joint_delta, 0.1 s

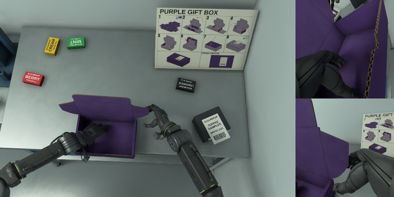R joints 92 47 -97 78 109 -26 36, 677 -164 976, 10 71 -70, 99 -3 10, 50, tips 12 8 105, 18 70 106, 3 70 105, -10 71 102, -23 75 92. L joints 91 29 -102 84 81 -42 18, 607 42 864, 1 -1 -100, -73 68 -1, 70, tips 13 2 104, 17 -81 105, 3 -80 105, -11 -81 102, -23 -80 90. Torso joints 638. Base. Camera 325 -182 2160, 34 1 -94, 5 -100 1

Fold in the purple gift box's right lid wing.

R501501497505495503506500t500500500i500500500m500500500r500500500l500500500 L492495496490504500495499t502499500i500500500m500499501r500500500l500499500 B500500500
